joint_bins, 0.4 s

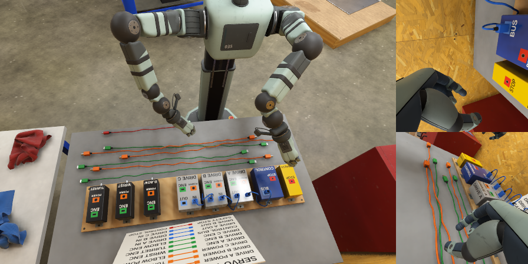R joints 131 45 -4 118 -16 -10 -77, 401 -237 936, -15 18 -97, 70 72 2, 12, tips 12 22 105, 13 57 105, 5 36 63, -8 34 56. L joints 112 -7 42 71 71 12 -31, 622 143 1033, 5 66 -75, -100 7 0, 20, tips 12 -16 104, 12 -63 106, 5 -36 62, -8 -34 56. Torso joints 815. Base. Camera 880 -292 1778, -48 10 -87, 12 99 4

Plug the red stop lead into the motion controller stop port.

143 199 66 122 102 109 154 38 128 128 128 128 128 128 128 128 128 128 128 128 128 128 128 127 127 128 127 66 128 128 128 128 128 128 128 128 128 128 128 128 128 128 128 128
